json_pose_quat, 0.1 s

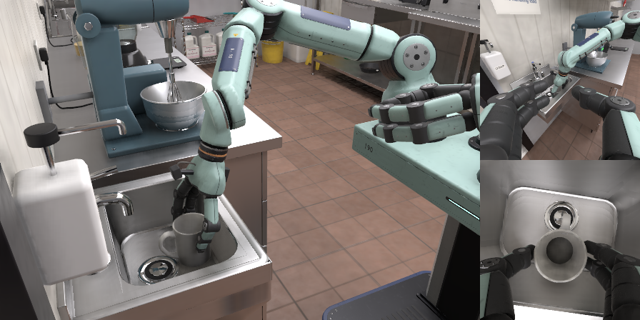R 711 -107 78, 33 3 -95, 9 -100 0, 76, tips 0 -51 177, 15 48 178, -15 48 178. L 451 156 404, 60 -74 -31, -78 -63 -1, 39, tips 0 32 176, 15 -30 178, -15 -30 178. Camera 884 611 653, -33 -81 -48, -92 39 -3
{"right": {"position": [0.711, -0.107, 0.078], "rotation": [0.008, -0.985, -0.044, -0.165], "gripper": 0.076, "thumb": [0.000, -0.051, 0.177], "index": [0.015, 0.048, 0.178], "middle": [-0.015, 0.048, 0.178]}, "left": {"position": [0.451, 0.156, 0.404], "rotation": [0.248, 0.729, -0.350, 0.533], "gripper": 0.039, "thumb": [0.000, 0.032, 0.176], "index": [0.015, -0.030, 0.178], "middle": [-0.015, -0.030, 0.178]}}

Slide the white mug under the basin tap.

{"right": {"gripper": 0.058, "thumb": [0.000, -0.047, 0.177], "index": [0.015, 0.044, 0.178], "middle": [-0.015, 0.044, 0.178]}, "left": {"thumb": [0.000, 0.031, 0.176]}}
